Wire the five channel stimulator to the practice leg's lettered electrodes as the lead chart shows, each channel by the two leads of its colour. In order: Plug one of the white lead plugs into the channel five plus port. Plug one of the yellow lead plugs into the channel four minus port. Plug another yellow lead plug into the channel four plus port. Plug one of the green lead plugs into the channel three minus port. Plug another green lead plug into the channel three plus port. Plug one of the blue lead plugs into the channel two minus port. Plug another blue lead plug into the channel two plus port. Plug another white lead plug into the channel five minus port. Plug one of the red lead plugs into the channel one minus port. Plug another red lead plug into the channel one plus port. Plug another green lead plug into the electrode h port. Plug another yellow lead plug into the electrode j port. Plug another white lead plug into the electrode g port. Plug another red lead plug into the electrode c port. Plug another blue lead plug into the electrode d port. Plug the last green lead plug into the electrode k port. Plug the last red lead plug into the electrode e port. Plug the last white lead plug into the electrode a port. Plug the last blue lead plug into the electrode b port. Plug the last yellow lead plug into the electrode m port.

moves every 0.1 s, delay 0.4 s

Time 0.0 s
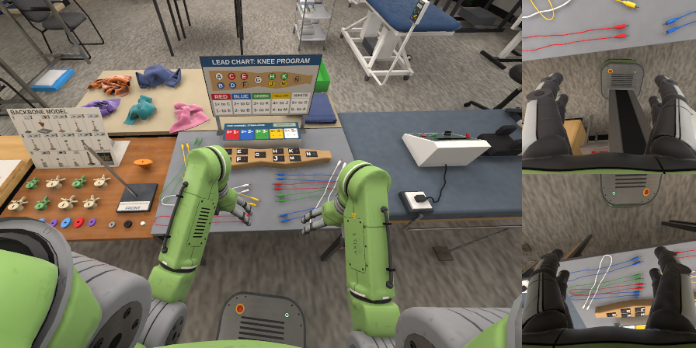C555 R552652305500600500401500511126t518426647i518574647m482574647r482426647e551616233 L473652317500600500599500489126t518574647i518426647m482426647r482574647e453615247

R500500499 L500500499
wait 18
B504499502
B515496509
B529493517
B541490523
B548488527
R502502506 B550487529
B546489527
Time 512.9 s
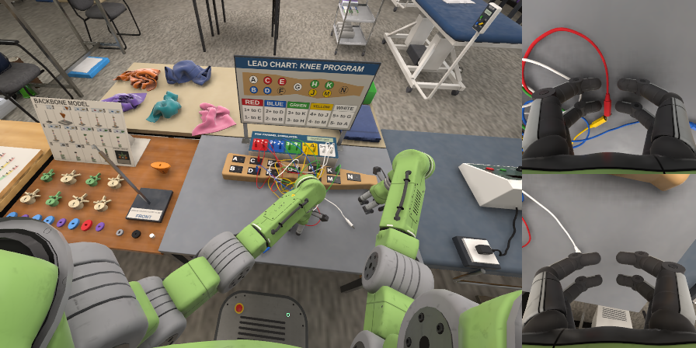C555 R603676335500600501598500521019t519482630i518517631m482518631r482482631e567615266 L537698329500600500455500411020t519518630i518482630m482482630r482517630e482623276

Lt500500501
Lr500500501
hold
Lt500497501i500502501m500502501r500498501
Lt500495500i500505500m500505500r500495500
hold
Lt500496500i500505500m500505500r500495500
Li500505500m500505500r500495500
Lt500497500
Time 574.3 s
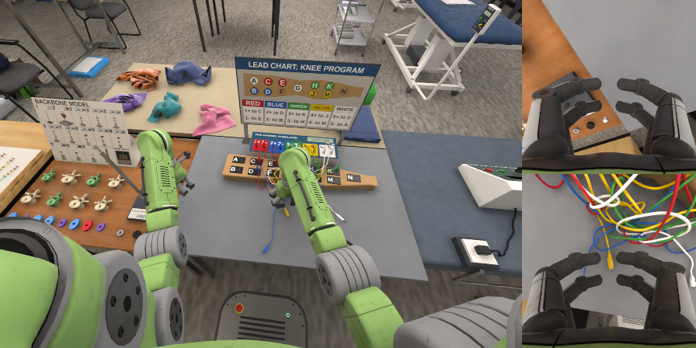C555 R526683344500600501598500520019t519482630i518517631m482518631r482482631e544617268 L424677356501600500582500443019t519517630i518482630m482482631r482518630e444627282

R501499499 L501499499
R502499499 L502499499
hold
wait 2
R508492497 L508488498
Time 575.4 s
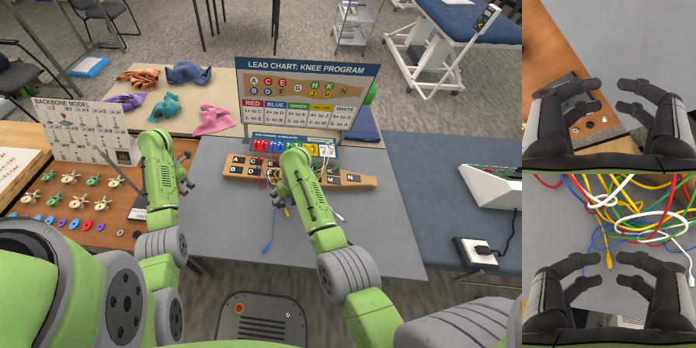C555 R527682343500600501598500520019t519482630i518517631m482518631r482482631e545617267 L425676355501600500582499443019t519517630i518482630m482482631r482518630e445626282

R560497491500486499500 L517510497
R561500490500486499500e508501496 L506504499501500500500e502512500
R561502489500486499500 L500500499
R560504489499487499500
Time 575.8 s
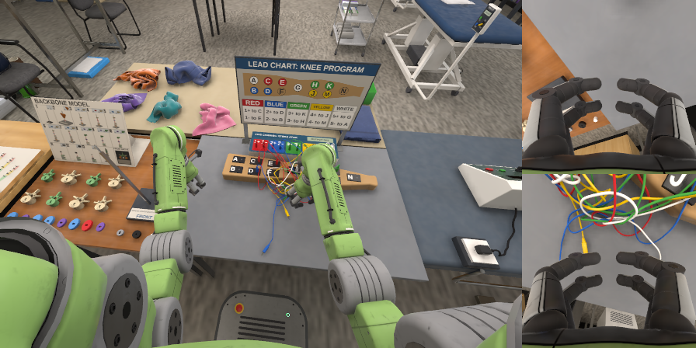C555 R544676341499600501595500532019t519482630i518517631m482518631r482482631e550616263 L436674354500600499582500442019t519517630i518482630m482482631r482518630e448626280

R554504491500488499500
R547506492500490499500
R536508494500494499500
R524509496500497499500
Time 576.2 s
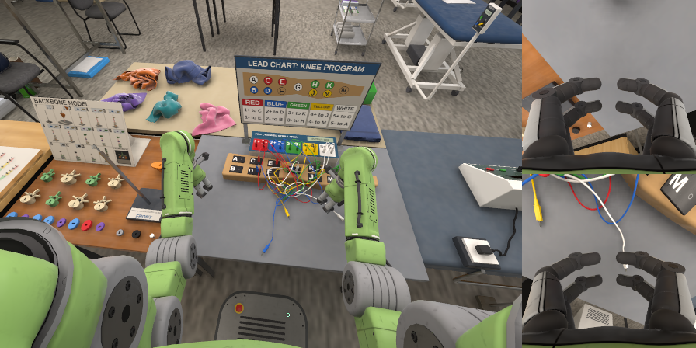C555 R569675337499600501586500550019t519482630i518517631m482518631r482482631e556617260 L441676354500600500582500443019t519517630i518482630m482482631r482518630e450631279

R512505497
hold
R500499499
hold
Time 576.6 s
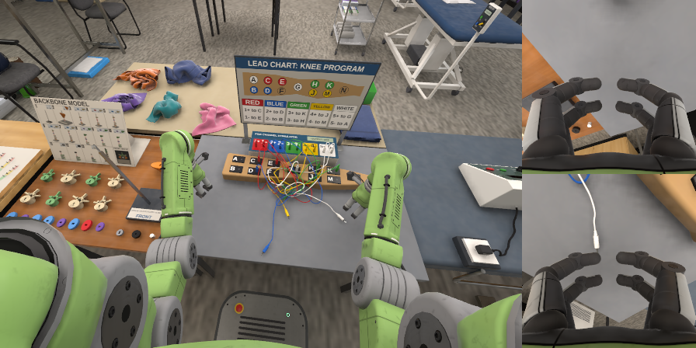C555 R589678334499600500578501562019t519482630i518517631m482518631r482482631e561618262 L440676354500600500582500443019t519517630i518482630m482482631r482518630e449631279

hold
hold
R500500500 L500500500
R499500500
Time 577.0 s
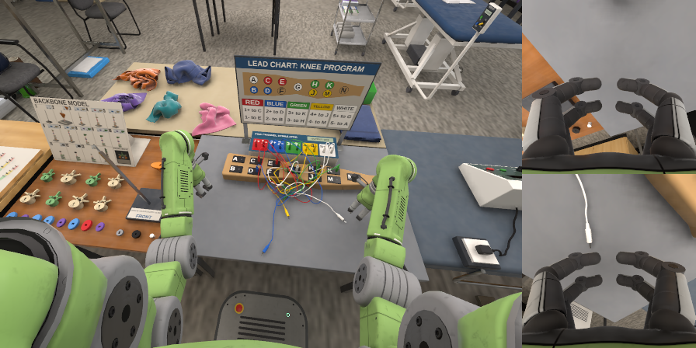C555 R593679333499600500578500563019t519482630i518517631m482518631r482482631e562619262 L440676354500600500582500443019t519517630i518482630m482482631r482518630e450631279

hold
hold
R500499499
hold
B501504500
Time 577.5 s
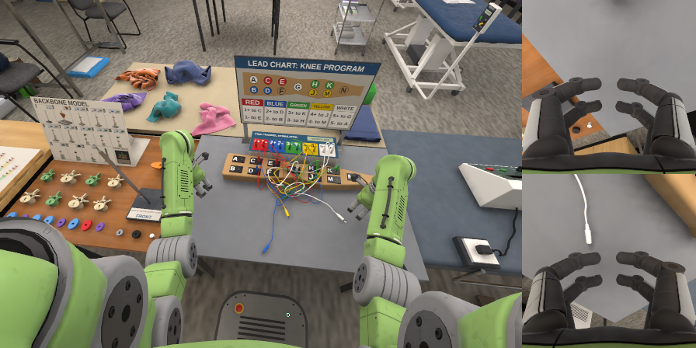C555 R592679333500600501578500563019t519482630i518517631m482518631r482482631e562619262 L440676354500600500582500443019t519517630i518482630m482482631r482518630e450631279

B503516500
B506530500
B508538500
R493497501500499499500 L493503501 B507537500
B505527500
hold
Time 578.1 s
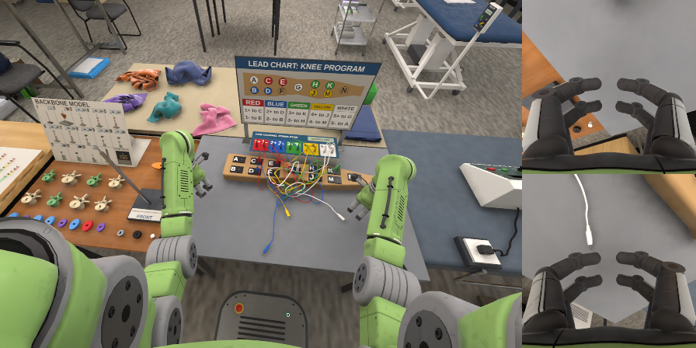C555 R591680334499600501578500563019t519482630i518517631m482518631r482482631e560619263 L439676354499600500582501443019t519517630i518482630m482482631r482518630e447631280

hold
hold
hold
hold
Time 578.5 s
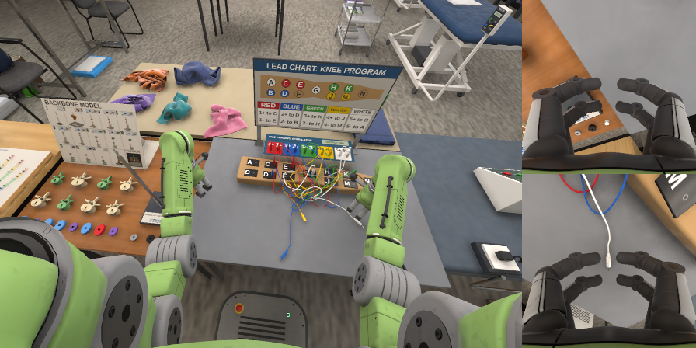C555 R594679333501600500577499563019t519482630i518517631m482518631r482482631e565619261 L442677353501600500582499443019t519517630i518482630m482482631r482518630e453630278

hold
hold
R500499499
hold
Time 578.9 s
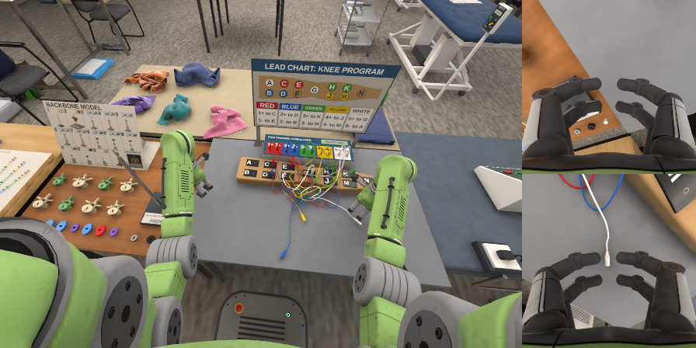C555 R592680334499600501577500563019t519482630i518517631m482518631r482482631e560619263 L440676354499600500582501443019t519517630i518482630m482482631r482518630e447631280

hold
R502513498
R501526497
R501533495
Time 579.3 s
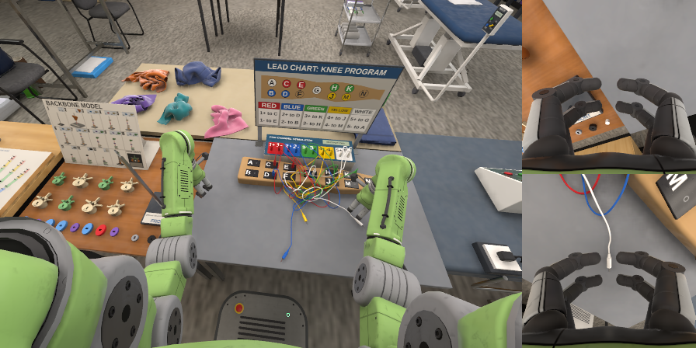C555 R593679333500600501577500563019t519482630i518517631m482518631r482482631e563619262 L441676354500600500582500443019t519517630i518482630m482482631r482518630e451631279

R502531496
R501525497
R500517498
R500512498
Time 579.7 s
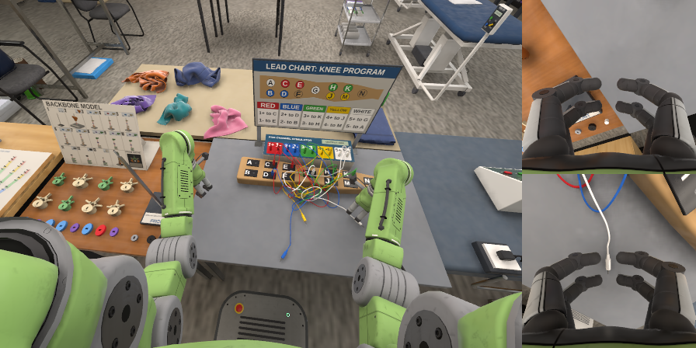C555 R593685333499600500577500563019t519482630i518517631m482518631r482482631e562621262 L440676354500600500582500443019t519517630i518482630m482482631r482518630e449631279

R500508499
R500505500
R499503499
hold
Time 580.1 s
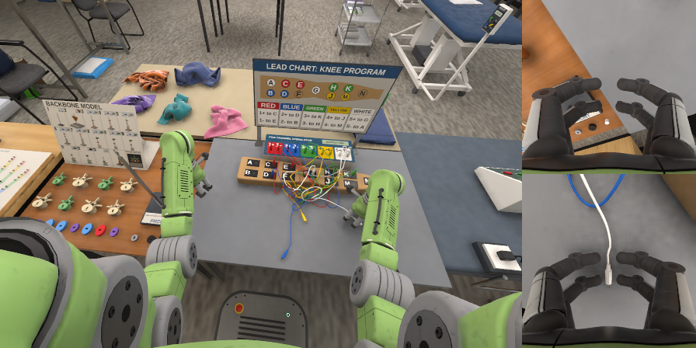C555 R593696332499600500577500563019t519482630i518517631m482518631r482482631e562625262 L440676354500600500582500443019t519517630i518482630m482482631r482518630e449631279

hold
R500503499499500500500i500501500
hold
hold
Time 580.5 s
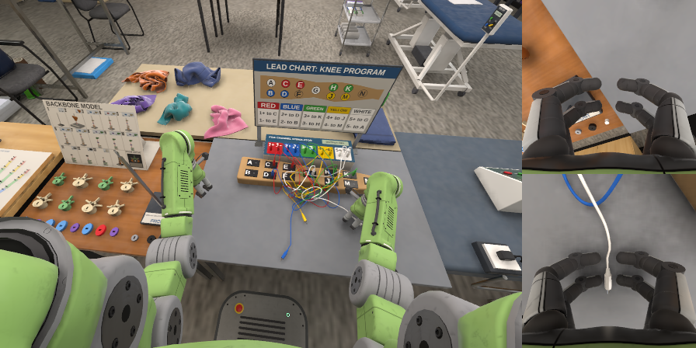C555 R594698332500600501577500563019t519482630i518517631m482518630r482483630e563626262 L440676354500600500582500443019t519517630i518482630m482482631r482518630e450631279

Rt500502501i500498501m500498501r500502501
Rt500505501i500496501m500495501r500505501
hold
Rt500504500i500495500m500495500r500505500
